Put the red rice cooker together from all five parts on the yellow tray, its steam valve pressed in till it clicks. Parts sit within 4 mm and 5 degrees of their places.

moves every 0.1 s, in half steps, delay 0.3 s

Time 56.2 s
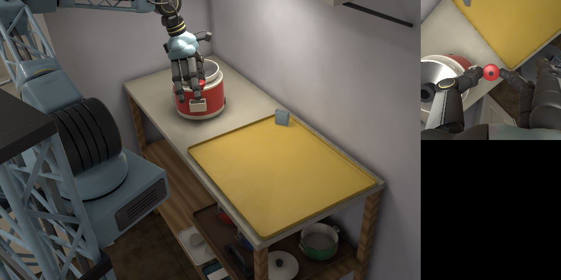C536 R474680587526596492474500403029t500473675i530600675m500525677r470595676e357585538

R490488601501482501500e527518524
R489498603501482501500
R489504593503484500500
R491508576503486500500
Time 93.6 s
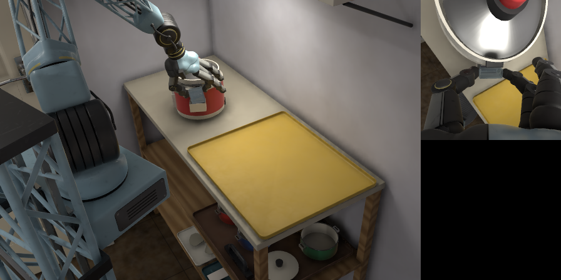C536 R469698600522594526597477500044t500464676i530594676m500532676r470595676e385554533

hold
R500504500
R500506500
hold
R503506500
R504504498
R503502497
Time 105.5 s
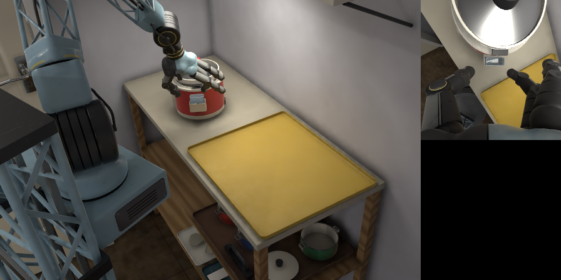C536 R464694593514593533599487496074t500451676i530613666m500548678r470613666e395542525

R464494457513500501500
R468494461513500501500
R479496470511500499500
hold
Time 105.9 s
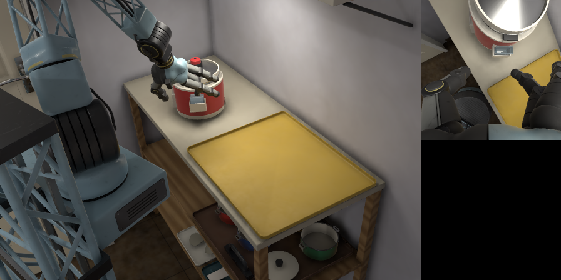C536 R457692583513590542599488494089t500443676i530624658m500555678r470624658e391536518

R499500499500500500500
hold
hold
hold
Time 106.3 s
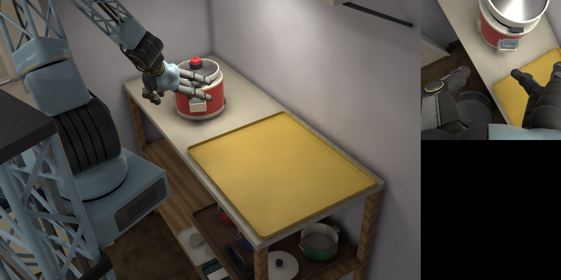C536 R452691577514586549599488493089t500442676i530625657m500555678r470624657e382538515

hold
hold
hold
hold
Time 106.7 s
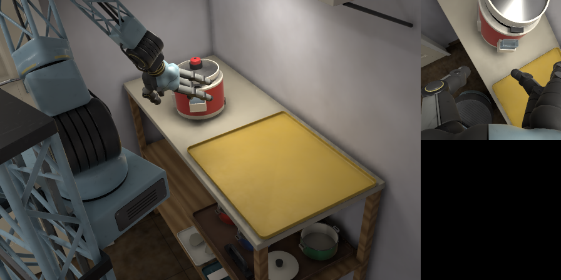C536 R452691577514587548599488493089t500442676i530625657m500555678r470624657e383537515

hold
hold
hold
hold
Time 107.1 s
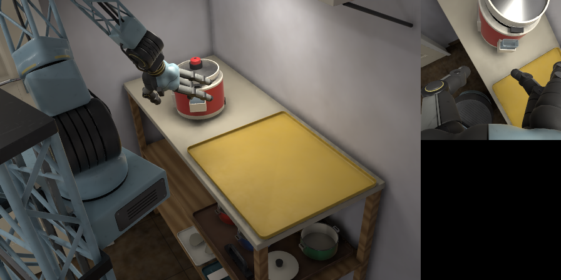C536 R452691577513587548599488493089t500442676i530625657m500555678r470624657e383537515

hold
hold
hold
hold
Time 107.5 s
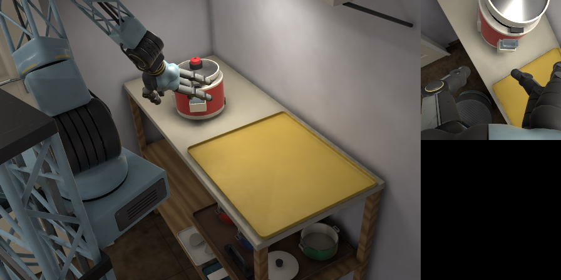C536 R452691577513587548599488493089t500442676i530625657m500555678r470624657e383537515

done
